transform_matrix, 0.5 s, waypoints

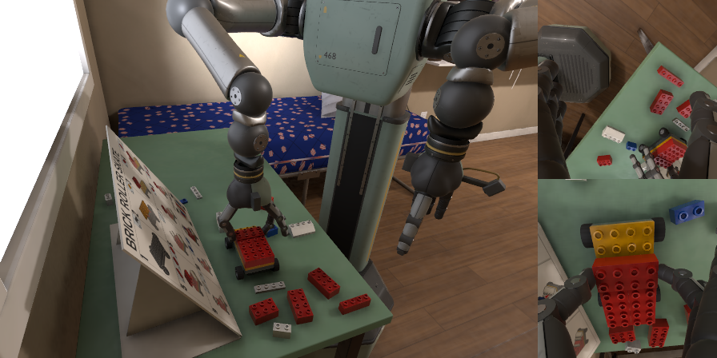R 500 -6 64, -4 1 -100, -85 53 3, 57, tips 0 -39 144, 23 89 140, 0 35 146, -23 78 145. L 378 298 172, 0 0 -100, 100 -1 0, 126, tips 0 76 145, 23 -74 147, 0 -74 147, -23 -74 147. Base. Camera 927 355 530, -70 -51 -50, -62 79 5
right matrix: -0.533 -0.845 -0.036 0.500 -0.846 0.533 0.006 -0.006 0.014 0.033 -0.999 0.064; gripper: 0.057; thumb: 0.000 -0.039 0.144; index: 0.023 0.089 0.140; middle: 0.000 0.035 0.146; ring: -0.023 0.078 0.145
left matrix: 0.006 1.000 -0.005 0.378 1.000 -0.006 -0.005 0.298 -0.005 -0.005 -1.000 0.172; gripper: 0.126; thumb: 0.000 0.076 0.145; index: 0.023 -0.074 0.147; middle: 0.000 -0.074 0.147; ring: -0.023 -0.074 0.147
base: 0.000 0.000 0.000

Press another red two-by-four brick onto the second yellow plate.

right matrix: -0.533 -0.845 -0.037 0.499 -0.846 0.533 0.006 -0.007 0.015 0.035 -0.999 0.052; gripper: 0.041; thumb: 0.000 -0.012 0.138; index: 0.023 0.090 0.140; middle: 0.000 -0.003 0.133
